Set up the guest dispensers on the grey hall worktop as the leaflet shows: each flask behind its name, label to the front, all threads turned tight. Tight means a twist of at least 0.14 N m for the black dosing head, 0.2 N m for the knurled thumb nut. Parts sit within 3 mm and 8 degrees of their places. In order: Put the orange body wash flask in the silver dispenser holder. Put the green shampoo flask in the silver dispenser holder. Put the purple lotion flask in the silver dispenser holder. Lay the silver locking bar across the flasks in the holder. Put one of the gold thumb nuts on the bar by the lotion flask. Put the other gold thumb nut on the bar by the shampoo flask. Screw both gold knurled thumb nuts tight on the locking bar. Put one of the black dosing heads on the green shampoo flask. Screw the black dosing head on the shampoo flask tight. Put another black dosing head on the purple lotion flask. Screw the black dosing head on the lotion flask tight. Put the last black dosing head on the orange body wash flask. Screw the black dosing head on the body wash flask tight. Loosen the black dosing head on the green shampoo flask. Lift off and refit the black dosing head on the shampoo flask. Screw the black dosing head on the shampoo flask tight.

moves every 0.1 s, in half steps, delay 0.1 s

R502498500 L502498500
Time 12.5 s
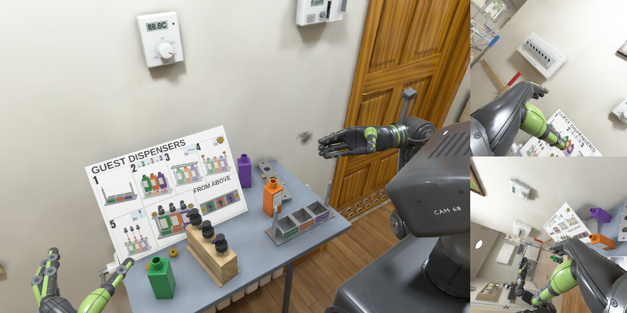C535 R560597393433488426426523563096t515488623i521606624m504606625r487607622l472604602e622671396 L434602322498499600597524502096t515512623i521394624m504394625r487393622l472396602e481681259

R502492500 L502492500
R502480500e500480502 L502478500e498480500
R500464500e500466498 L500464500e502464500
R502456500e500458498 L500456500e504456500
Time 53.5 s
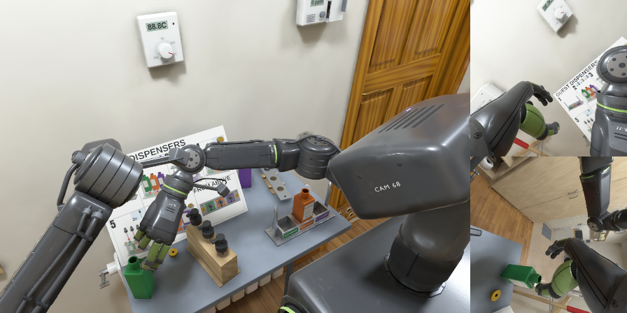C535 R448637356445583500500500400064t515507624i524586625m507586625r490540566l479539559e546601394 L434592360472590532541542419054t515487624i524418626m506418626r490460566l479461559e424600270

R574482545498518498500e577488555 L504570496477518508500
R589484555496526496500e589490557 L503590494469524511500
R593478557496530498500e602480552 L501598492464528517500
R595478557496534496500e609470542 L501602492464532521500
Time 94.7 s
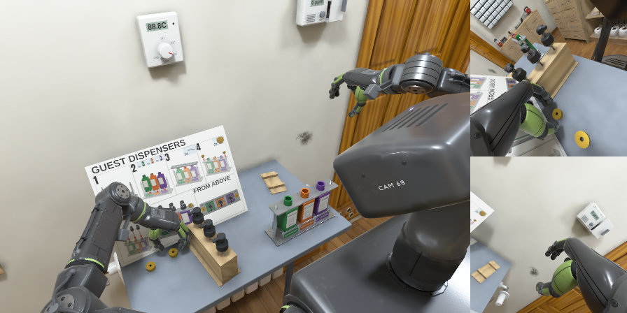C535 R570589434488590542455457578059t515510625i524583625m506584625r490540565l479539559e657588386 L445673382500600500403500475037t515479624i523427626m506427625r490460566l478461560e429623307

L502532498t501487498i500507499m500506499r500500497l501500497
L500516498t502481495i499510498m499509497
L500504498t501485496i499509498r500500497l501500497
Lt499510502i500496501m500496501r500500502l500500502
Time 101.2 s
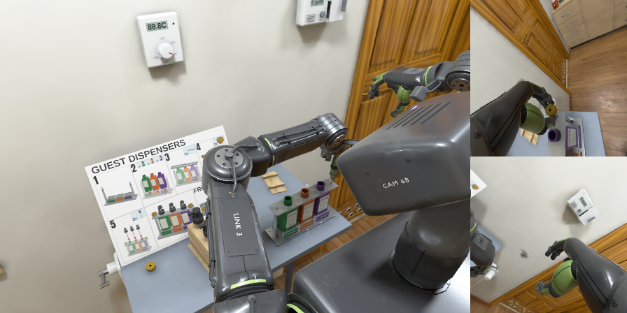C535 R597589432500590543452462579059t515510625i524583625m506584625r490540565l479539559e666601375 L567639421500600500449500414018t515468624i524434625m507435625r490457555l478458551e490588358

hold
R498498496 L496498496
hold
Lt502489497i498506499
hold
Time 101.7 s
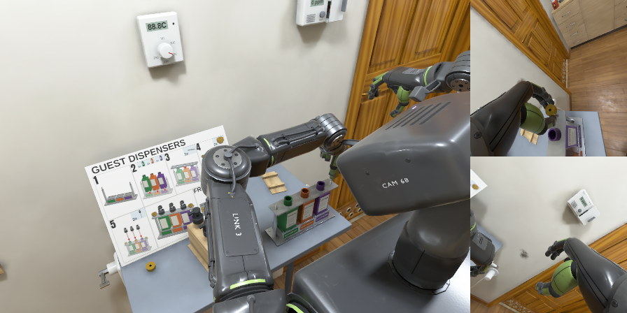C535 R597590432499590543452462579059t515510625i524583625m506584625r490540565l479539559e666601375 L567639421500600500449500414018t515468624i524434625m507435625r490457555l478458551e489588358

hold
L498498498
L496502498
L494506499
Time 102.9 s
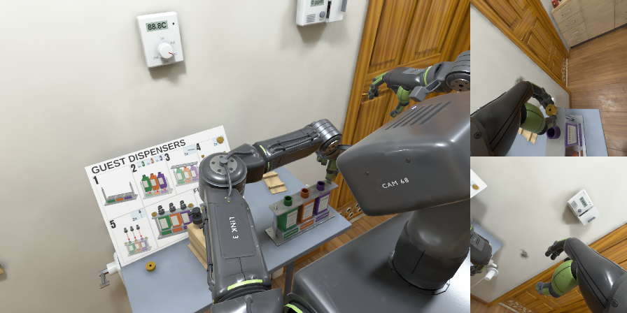C535 R597589432500590543452462579059t515510625i524583625m506584625r490540565l479539559e666601375 L565644422500600500449500414018t516468624i523434625m507435625r490457555l478458551e488594359

Lt500489497i500506498m499505498e506494501
L500494498
hold
Lm500504498
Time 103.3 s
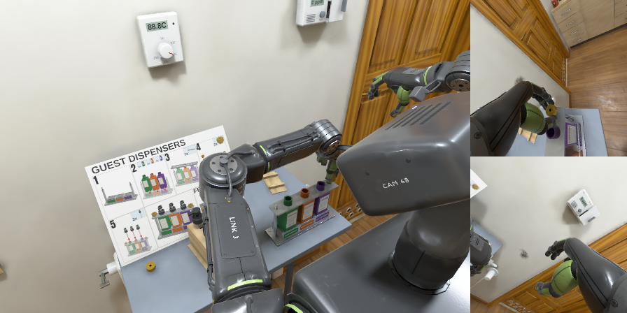C535 R597589432500590543452462579059t515510625i524583625m506584625r490540565l479539559e666601375 L565643422500600500449500414018t516468624i524434625m506436625r490457555l478458551e488593359

hold
Lt500488496
L498492498t500485495i499507498m500505498
L498484498t500483494i499508498m500506498
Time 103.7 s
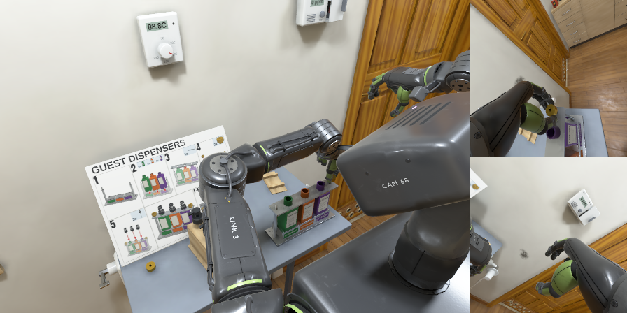C535 R597590432500590543452462579059t515510625i524583625m506584625r490540565l479539559e666601375 L565643422500600500449500414018t516468624i524434625m506436625r490457555l478458551e488592359

L498478498m500507497
L500478496t500489497i499506499m500504499
L500484496t500490497
Lm500505498
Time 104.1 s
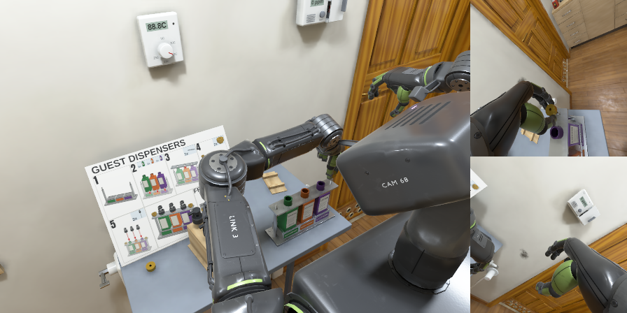C535 R597590432500590543452462579059t515510625i524583625m506584625r490540565l479539559e666601375 L565639422500600500449500414018t515468624i524434625m506435625r490457555l478458551e488591359

L498496496
hold
hold
L500500498
L498506496
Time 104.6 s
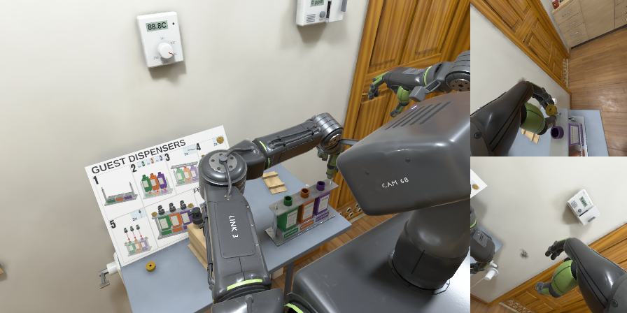C535 R597590432500590543452462579059t515510625i524583625m506584625r490540565l479539559e666601375 L565639422500600500449500414018t515468624i524434625m506435625r490457555l478458551e488591359

L498508496
L498508498
L498508496
L498510496
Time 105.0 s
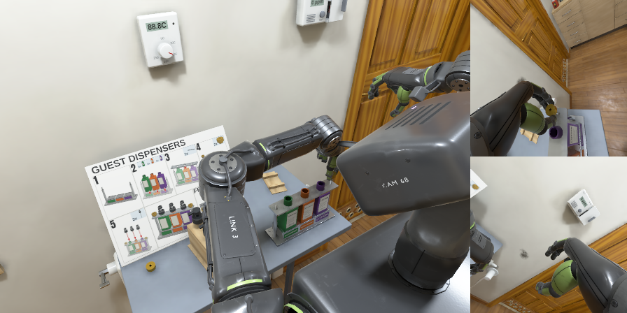C535 R597590432500590543452462579059t515510625i524583625m506584625r490540565l479539559e666601375 L565641422500600500449500414018t515468624i524434625m506435625r490457555l478458551e488592359

L498510496
L500508496
L500508498
L498510498t502489497
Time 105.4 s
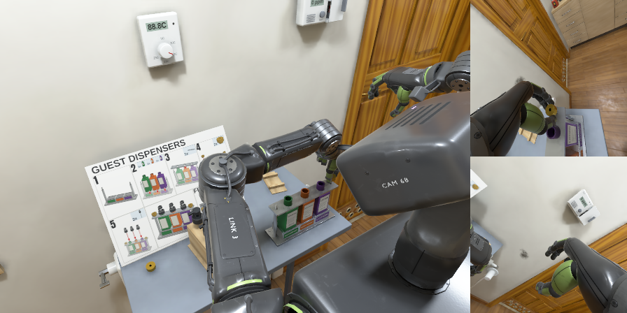C535 R597589432500590543452462579059t515510625i524583625m506584625r490540565l479539559e666601375 L565643422500600500449500414018t515468624i524434625m506435625r490457555l478458551e488593359

L498510498i499506498
L498510498
Lt500488496m500503499
L498496498t501485495i499507498m500504499
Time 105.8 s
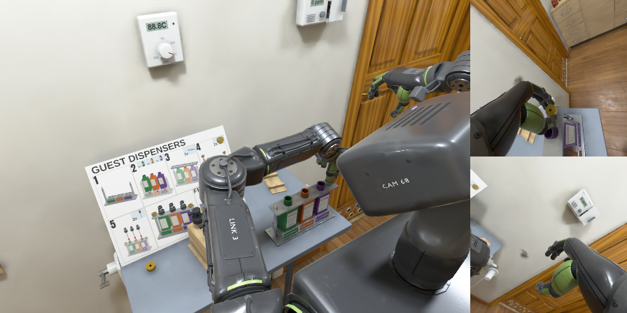C535 R597589432500590543452462579059t515510625i524583625m506584625r490540565l479539559e666601375 L565645422500600500449500414018t516468624i524435625m506437624r490457555l478458551e488594359

hold
Lt501485495i499508498m500506498
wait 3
Lt500491498i499504499m500503499
Lt500499500i500501500m500501500
Lt500502500i500498500m500498500
Lt500503500i500496500m500496500
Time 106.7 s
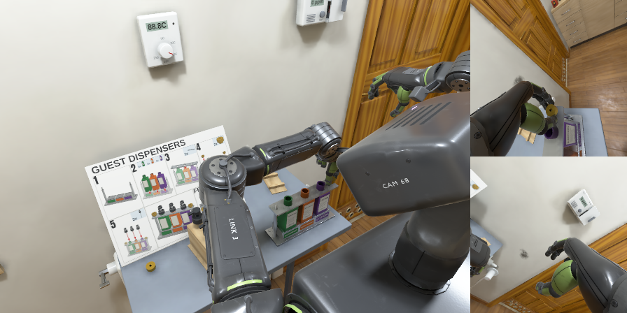C535 R597590432499590543452462579059t515510625i524583625m506584625r490540565l479539559e666601375 L565645422500600500449500414020t516470624i524434625m507436625r490457555l478458551e488594359

Lt500504500i500495500m500495500
Li500498500
Lt500503500m500497500r500501502l500501501
Lt499503500r500502506l501502505
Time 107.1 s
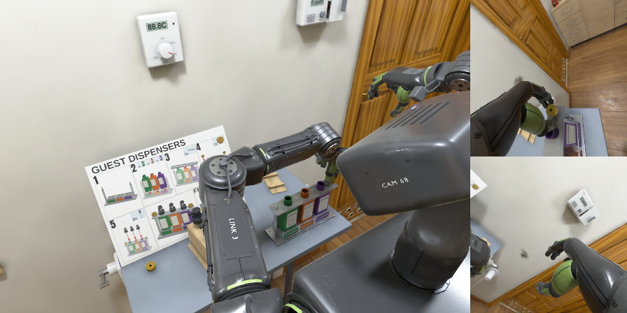C535 R597590432500590543452462579059t515510625i524583625m506584625r490540565l479539559e666601375 L565645422500600500449500414028t516474624i524430625m507431625r490457556l478458551e488594359

Lt499503500i500499500r500501504l500501504
Lr500501507l501502504
Lr500501505l501502503
Lr500501503l501501503
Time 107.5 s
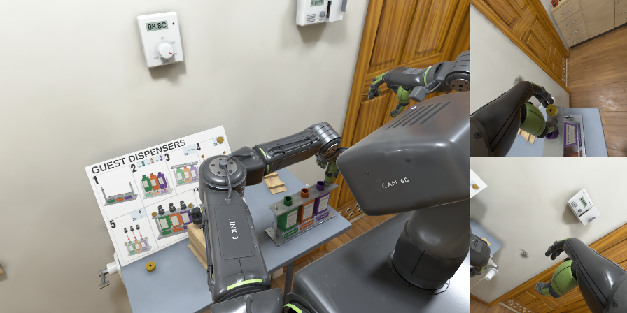C535 R597589432500590543452462579059t515510625i524583625m506584625r490540565l479539559e666601375 L565645422500600500449500414032t515476624i524429625m507430625r490459564l479461557e488594359

Lr500500502
L498490498t500504500i500498500m499497500
L498474496l500500501
L485458491500502500500
L460448476500504500500
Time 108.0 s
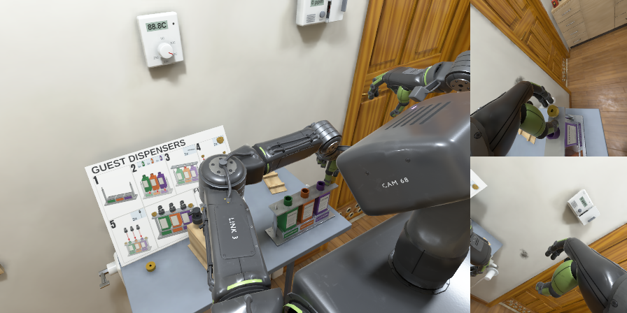C535 R597590432499590543452462579059t515510625i524583625m506584625r490540565l479539559e666601375 L565642422500600500449500414037t515479624i524427625m506427625r490459566l479461559e486592359

L433446464500508500500
L412454454500510500500e415480468
L402464449500512500500e404488457
L399472446498514500500e408498453
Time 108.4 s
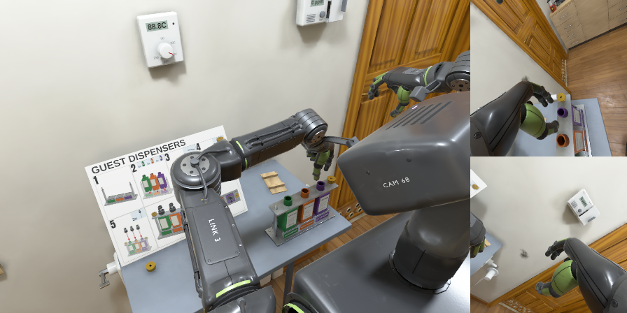C535 R597589432499590543452462579059t515510625i524583625m506584625r490540565l479539559e666601375 L549631414500600501444501417038t515480624i524427625m506427625r490459566l479461559e467588351

L399478446498516500500e411506447
L399484446498518500500e415512442
L398488448498518500500
L396490448498518500500
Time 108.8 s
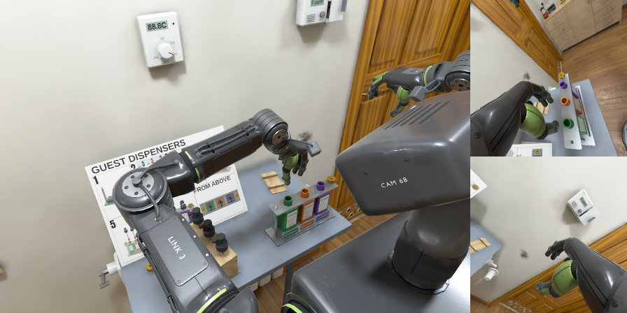C535 R597590432499590543452462579059t515510625i524583625m506584625r490540565l479539559e666602375 L527627403500600500434501425038t515480624i524427625m506427625r490459566l479461559e448590338

L394492448498518502500
L394494448498520500500
L396498450498520500500e447520425
L394504452498520500500
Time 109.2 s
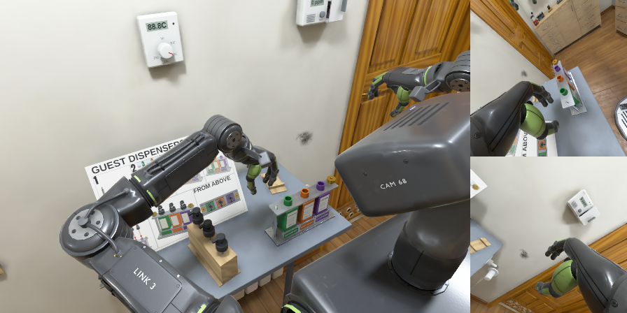C535 R597589432499590543452462579059t515510625i524583625m506584625r490540565l479539559e666602375 L504626392500600500424500435038t515480624i524427625m506427625r490459566l479461559e434596321

L394506452500520500500
L394510454500520500500
L394514456498520500500
L394520456498520500500e481516442
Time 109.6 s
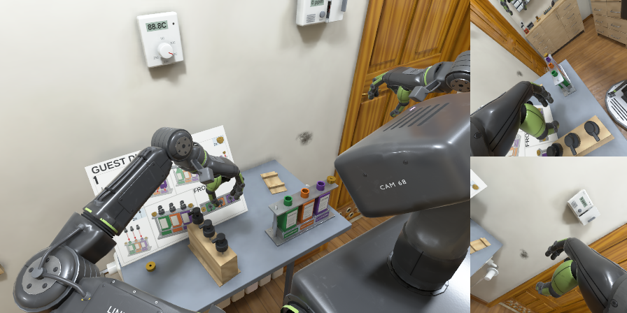C535 R597589432499590543452462579059t515510625i524583625m506584625r490540565l479539559e666602375 L481628382500600501415501447038t515480624i524427625m506427625r490459566l479461559e426602306

L395524458498520500500
L395530460500518500500
L397538464500516502500
L400548471500516502500
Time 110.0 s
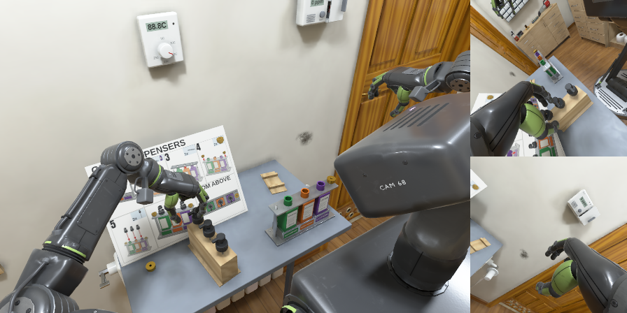C535 R597589432499590543452462579059t515510625i524583625m506584625r490540565l479539559e667602375 L458634373501600501409501459038t515480624i524427625m506427625r490459566l479461559e424606295

L408560477500516500500
L417572484500514500500
L430580493500512502500e503522508
L449582503500510502500e504520520
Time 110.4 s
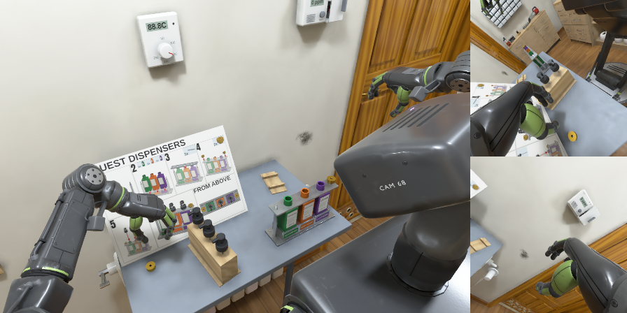C535 R597589432500590543452462579059t515510625i524583625m506584625r490540565l479539559e667601375 L438649369501600500405501470038t515480624i524427625m506427625r490459566l479461559e424612293

L469572509500508502500e506522523
L481554508500506502500e506522521
L489530505e505512513
Le501504506
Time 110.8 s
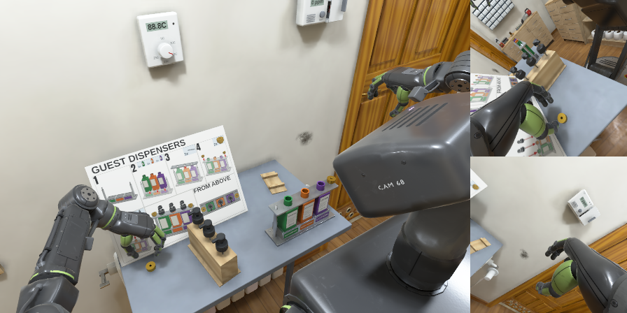C535 R597589432500590543452462579059t515510625i524583625m506584625r490540565l479539559e667602375 L431663371500600500403500475038t515480624i524427625m506427625r490459566l479461559e425616297

L500502498500500500500
L500498498
hold
hold
hold
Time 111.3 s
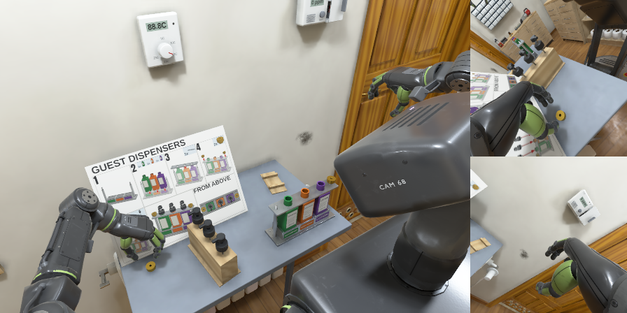C535 R597589432500590543452462579059t515510625i524583625m506584625r490540565l479539559e667602375 L431664371500600500403500475038t515480624i524427625m506427625r490459566l479461559e425616298

hold
L504498498
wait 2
L500498498
hold
L500500498
L500512500
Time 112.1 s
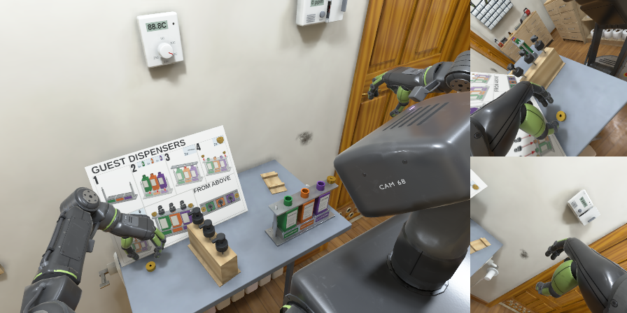C535 R597589432500590543452462579059t515510625i524583625m506584625r490540565l479539559e667602375 L431664371500600500403500475038t515480624i524427625m506427625r490459566l479461559e425616298

L500526500
L500540500
L500548500t500497500i500502500m500502500
L500546498t500495500i499502500
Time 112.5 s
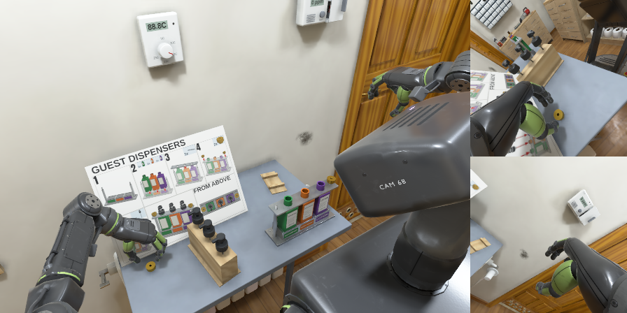C535 R597589432500590543452462579059t515510625i524583625m506584625r490540565l479539559e667602375 L431671372500600500403500475038t515480624i524427625m506427625r490459566l479461559e426620299

L500534498t500498500i500502500
L500518498t500494500i500503500m500502500
Lt500501500i500500501m500501500
L500498498i500499500
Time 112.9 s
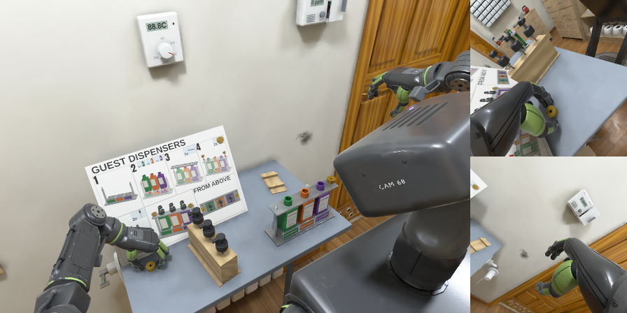C535 R597589432500590543452462579059t515510625i524583625m506584625r490540565l479539559e667602375 L431678372500600500403500475030t515475624i524430625m506429625r490459566l479461559e426622299

Lt500497500i500504500m500504500
Lt500489500i500512499m500511500
Li500511500m500511500
Lt500497500i500501500m500501500
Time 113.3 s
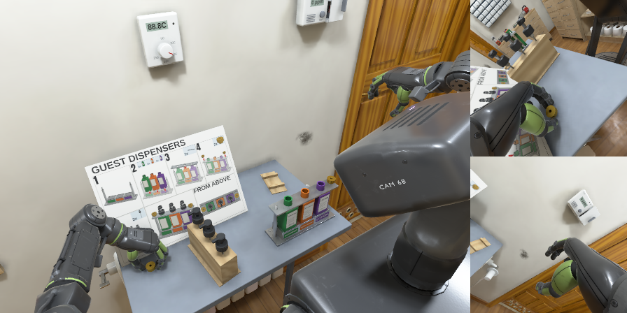C535 R597589432500590543452462579059t515510625i524583625m506584625r490540565l479539559e667602375 L431678372500600500403500475020t515471625i524436626m506436625r490459566l479461559e426622299

Lt501491497i499503498m500501498r500500498l500499499
Lt501487495i498504497m500502497r500500497l501500497
Li499506498m500504498l501499497
Lt501488497i499509498m500507498r500500497
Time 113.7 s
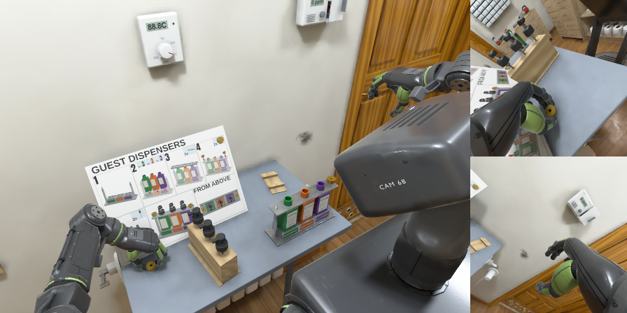C535 R597589432500590543452462579059t515510625i524583625m506584625r490540565l479539559e667602375 L431678372500600500403500475018t515469624i524435625m506436624r490459564l479461557e426622299

Lr500500497l500500498
Ll500500498
Lt502487496m500505498r500500497l500500498
L500496498
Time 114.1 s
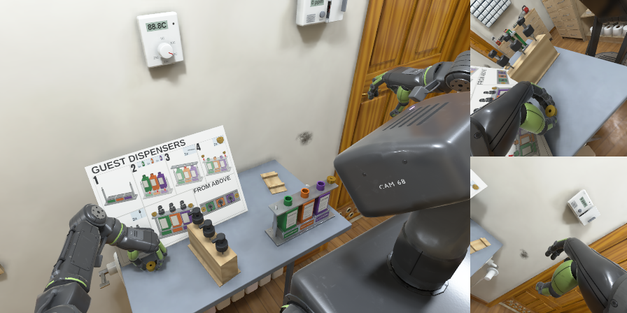C535 R597589432500590543452462579059t515510625i524583625m506584625r490540565l479539559e667602375 L431678372500600500403500475018t515470624i524437625m506437625r490460560l479460554e426622299

L500482498500498500500i498507498r500499497l500499498e496484500
L502460498500496500500e495478493
L506434499500486500500
L510412499500474500500r499499499l500499499
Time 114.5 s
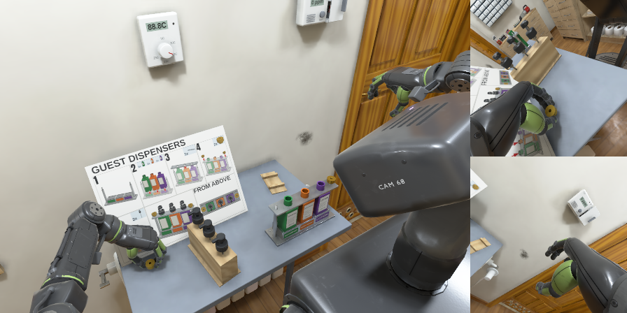C535 R597589432500590543452462579059t515510625i524583625m506584625r490540565l479539559e667602375 L431672372500600500404500472018t515469624i524436625m506437625r490459557l479459552e425618297

L520398502500462500500
L529396507500456500500
L543400510500452500500r500499499e493462467
L555408513500446500500e495462471
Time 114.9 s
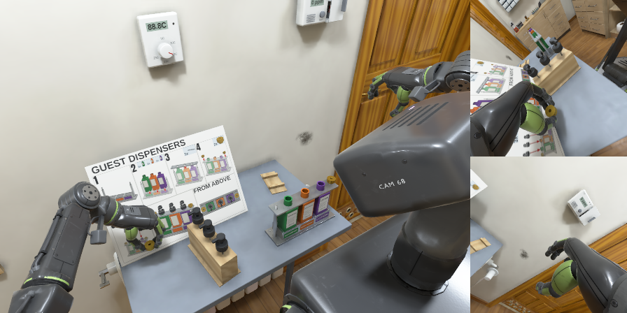C535 R597589432500590543452462579059t515510625i524583625m506584625r490540565l479539559e667602375 L436651373500600500416500446018t515469624i524436625m506437625r490458557l478459551e423610289

L569418516500442500500t503486496i499508498m500506498e498468484
L581428520500440500500t503484495i498509497e499468494
L588442522500436500500t503482495i498510497m500507498e501464510
L594456523500434500500t502481494i498511497m500508497
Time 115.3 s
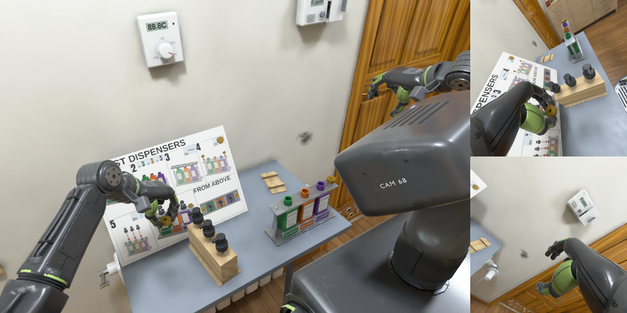C535 R597589432500590543452462579059t515510625i524583625m506584625r490540565l479539559e667601375 L452633378499600500447499415017t516469624i524436625m506437625r490457556l478459551e423602289

L600468523500432498500
L604474526500432498500t502482494
L606486528500434500500
L604492528502436500500
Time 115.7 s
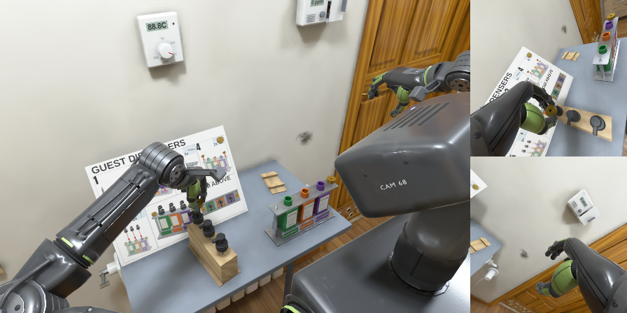C535 R597589432500590543452462579059t515510625i524583625m506584625r490540565l479539559e667601375 L475627384500600499495499400017t516469624i524436626m506437625r490457556l478459551e427594305

L604502526502438500500e561456622
L604508526502440500500e581456626
L602514526502444500500e597470624
L600520525500448498500e610478613
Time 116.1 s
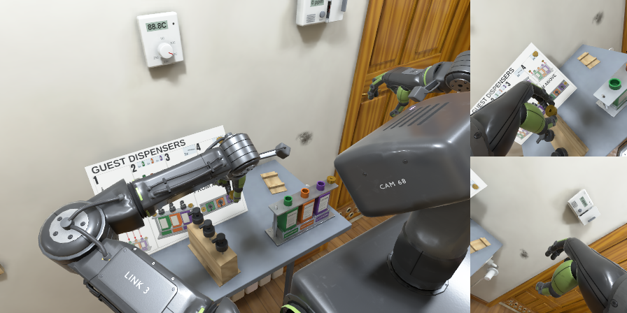C535 R597590432500590543452462579059t515510625i524583625m506584625r490540565l479539559e666602375 L498629391499600500539500408017t516469624i524436626m506437625r490457556l478459551e444586332

L596530523500454498500e612470591
L585534520502464500500e608480572
L561532514502474500500e578498549
L536528505500484500500e552500529
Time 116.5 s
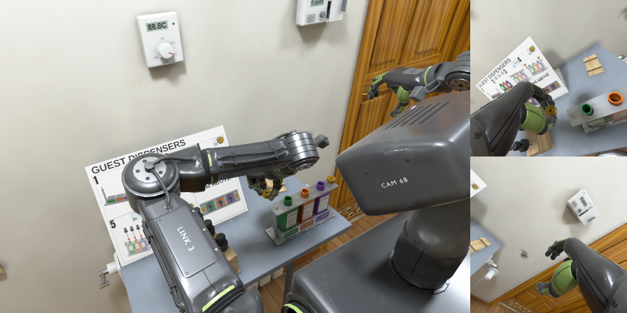C535 R598590432500590543452462579059t515510625i524583625m506584625r490540565l479539559e666601375 L518636396499600500566500425017t516469624i524436626m506437625r490457556l478459551e465582348

L514516501500492500500e527496513
Lt502488496i498509497m500505498
hold
hold
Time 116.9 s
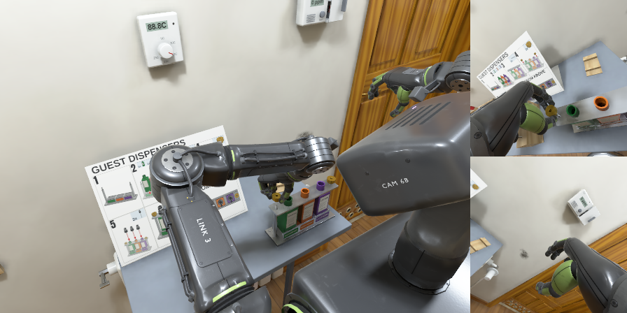C535 R597589432500590543452462579059t515510625i524583625m506584625r490540565l479539559e666601375 L521639397499600500570500429017t516469624i524436626m506437625r490457556l478459551e468582350

L500498496i499508497
L500502496502500498500
L501506494504500496500
L499508492504500496500
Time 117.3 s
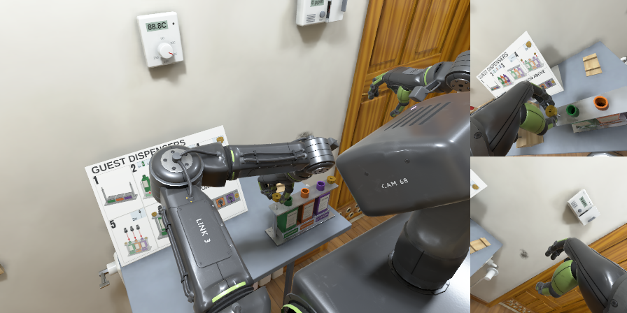C535 R597590432499590543452462579059t515510625i524583625m506584625r490540565l479539559e666601375 L521639397500600501570500429018t516469624i524437625m506437625r490457556l478459551e468582350

L499510492504500498500
L501510494504500498500
L501508494504500498500
L500508496
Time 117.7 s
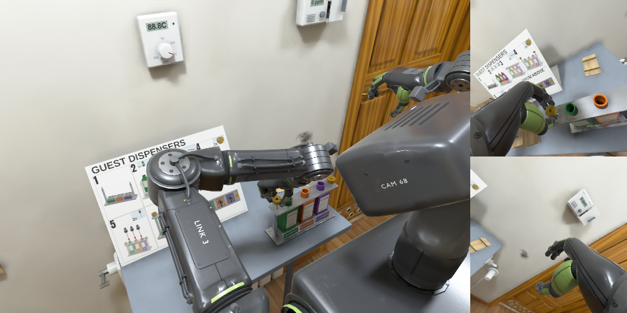C535 R597589432500590543452462579059t515510625i524583625m506584625r490540565l479539559e666601375 L522642396502600504570501429017t516469624i524437625m506437625r490457556l478459551e467584350

L498508498
L498508498
L498510496
L500510496
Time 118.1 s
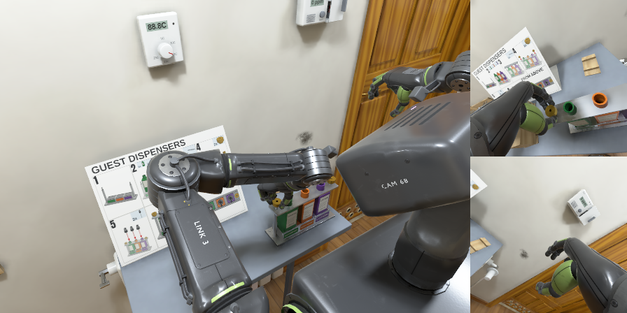C535 R597589432500590543452462579059t515510625i524583625m506584625r490540565l479539559e666601375 L521644396502600505570502429017t516469624i524437625m506437625r490457556l478459551e467585350

L500506496
Lt501486496
hold
Lt502485496i498510498m500507498
Lt502487497i498509498m500506498
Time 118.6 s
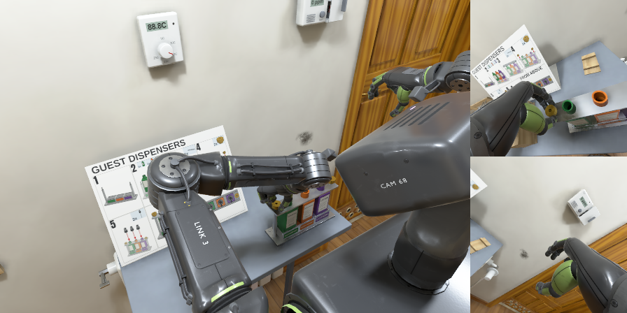C535 R597590432500590543452462579059t515510625i524583625m506584625r490540565l479539559e666601375 L521645396502600505570502429017t516468624i524436626m506437625r490457556l478459551e467586350

R494504495500498500500t500509500i500489500m501490500 Lt502485495i498511497m500508497
R487518493496494500500t500511500i500488500m501488500 Lt502483494i498512496
R473538487492484499500t500510500i500495500m500490500
R459560484486472499500t500504500i500497500
R448578481478460496500t500501499i500498500m500499500
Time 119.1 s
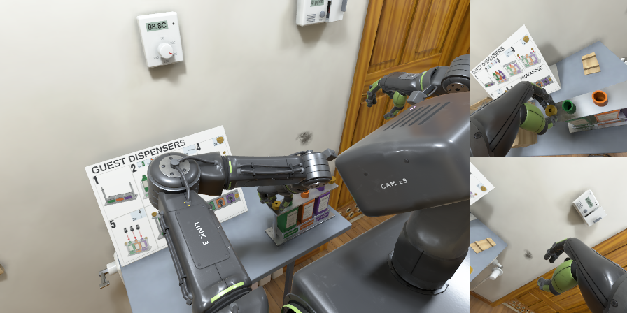C535 R593596431496592539445466576038t515520625i524574626m506572625r490540565l479539559e667603374 L521645396502600505570502429017t516468624i524436626m506437625r490457556l478459551e467586350

R440588480474448494500t501512497i499491498m500494498r500501499l500501499
R437592482473442491500t500505499i500498499m500498499r500500501l500501500
R435592482471442487500t500499501i500501501m500501501r500500501l500500501
R436590480475446486500i500504501
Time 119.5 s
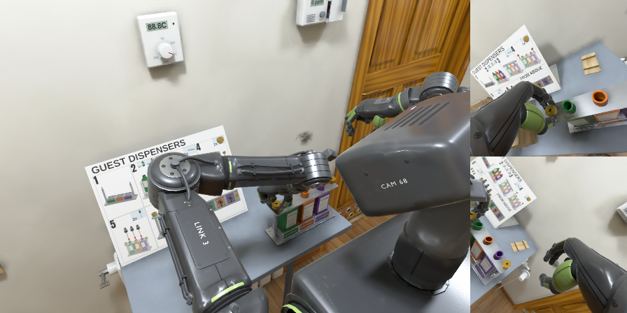C535 R580617426492598517417484554026t516527623i523568624m506569624r490540566l479539559e665602377 L521645396502600505570502429017t516468624i524436626m506437625r490457556l478459551e467586350

R440584480481452486500m500502501 L500500498
R450572481485464489500
R463550487491478493500e473480530
R479528492496488498500
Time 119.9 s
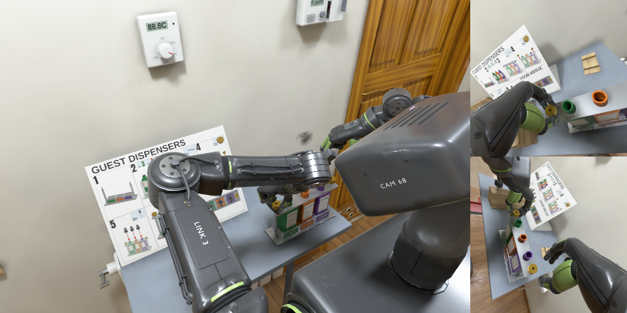C535 R568634422499600500403499526033t515523625i523571625m506571626r490540566l479539560e658597386 L521645396502600505570502429017t516468624i524437625m506437625r490457556l478459551e467586350

R491510493
hold
hold
R500496498
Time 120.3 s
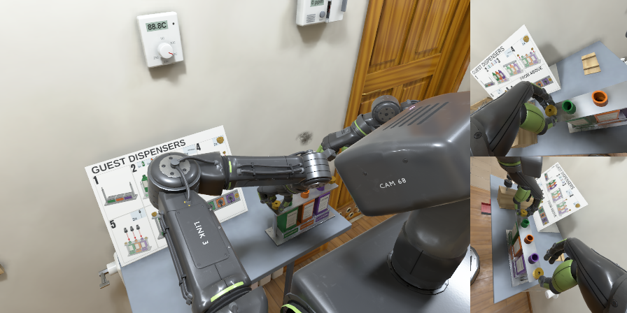C535 R566637422500600500403500523034t515523625i523571625m506571626r490540566l479539560e658597387 L521645396502600505570502429017t515468624i524436625m506437625r490457556l478459551e467586350

hold
hold
R500496498
hold
hold
R500498498
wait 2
R502508496
R504520496
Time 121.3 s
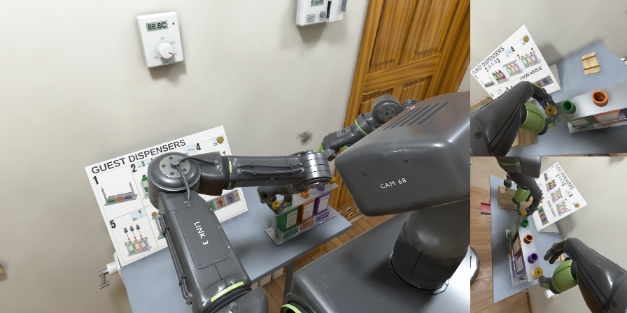C535 R566637422500600500403500523034t515523625i523571625m506571626r490540566l479539560e658597386 L521645396502600505570502429017t515468624i524436625m506437625r490457556l478459551e467586350

R504528496
R504530496
R502528496
R500524496
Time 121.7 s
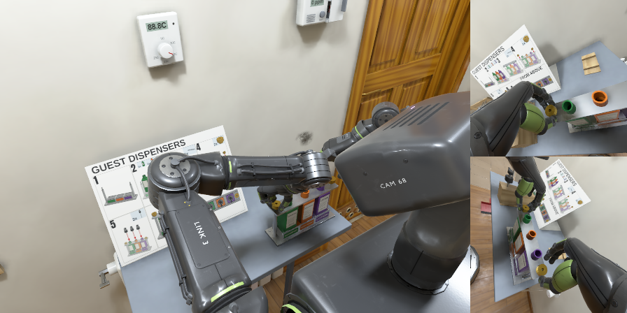C535 R567643422500600500403500523034t515523625i523571625m506571626r490540566l479539560e659599385 L521645396502600505570502429017t515468624i524436625m506437625r490457556l478459551e467586350

R500512496
hold
hold
Rt500506500i500496500m500495500
